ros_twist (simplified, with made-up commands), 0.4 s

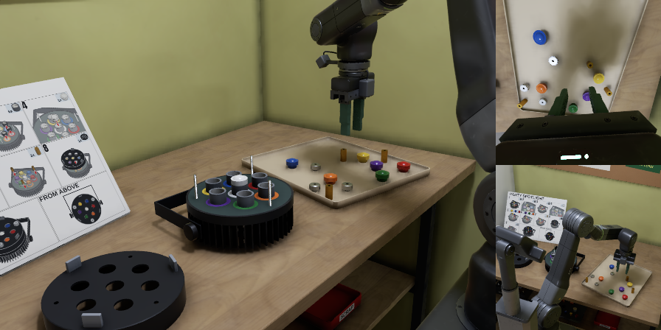R 499 -269 108, 0 0 -100, -2 -100 0, 40. Base. Camera -49 677 414, 64 -69 -34, -74 -67 -4

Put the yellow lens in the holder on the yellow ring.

twist: {linear: {x: -0.002, y: -0.130, z: -0.070}, angular: {x: 0.00, y: -0.01, z: 0.04}}
gripper: {position: 0.040}
cmd_vel: {linear: {x: 0.000, y: 0.000}, angular: {z: 0.000}}
